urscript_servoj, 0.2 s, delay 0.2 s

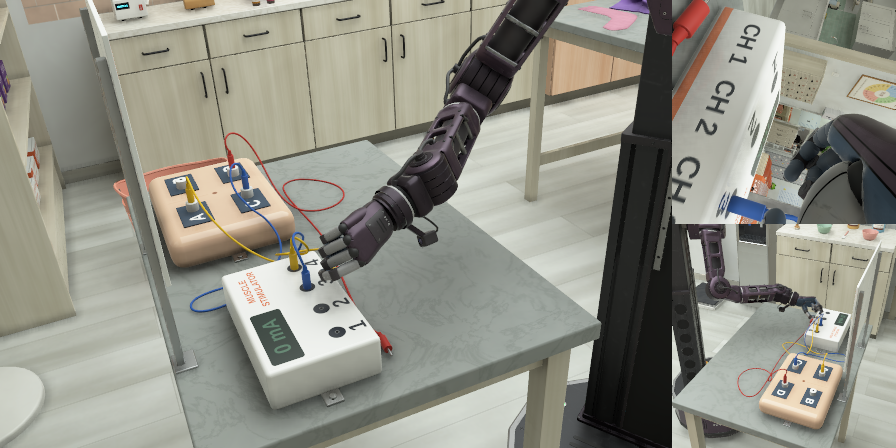R joints -4 34 -15 95 -37 -34 10, 499 -356 93, 48 -74 -47, 87 49 12, 13, tips 14 21 91, 14 58 91, 5 36 62, -8 34 55, -18 33 49. Torso joints 786. Base. Camera 1048 155 582, -66 -57 -49, -61 78 -9
servoj([-0.0614, 0.5933, -0.2539, 1.6581, -0.6470, -0.5942, 0.1721])
rq_move(214)
set_thumb([0.014, 0.021, 0.091])
set_index([0.014, 0.058, 0.091])
set_middle([0.005, 0.036, 0.062])
set_ring([-0.008, 0.034, 0.055])
set_little([-0.018, 0.033, 0.049])
set_torso([0.786])
set_base([0.000, 0.000, 0.0000])

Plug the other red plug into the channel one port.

servoj([-0.1083, 0.6425, -0.2725, 1.8960, -0.5422, -0.7795, 0.0740])
rq_move(213)
set_ring([-0.008, 0.034, 0.056])
set_little([-0.018, 0.033, 0.050])
set_base([0.000, 0.000, -0.0002])
